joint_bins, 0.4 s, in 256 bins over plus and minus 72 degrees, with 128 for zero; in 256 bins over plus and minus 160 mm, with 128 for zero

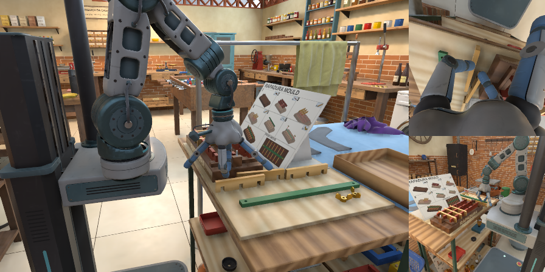R joints 87 -104 3 137 2 35 -47, 344 -91 857, 9 0 -100, 45 89 5, 16, tips 0 -18 155, 122 0 140, 0 16 155, -123 0 139. Torso joints 542. Base. Camera 123 -736 1187, 22 92 -31, 97 -23 -1

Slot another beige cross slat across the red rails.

135 124 129 129 129 120 85 14 128 128 130 128 128 127 128 128 130 129 128 128 129 128 128 128
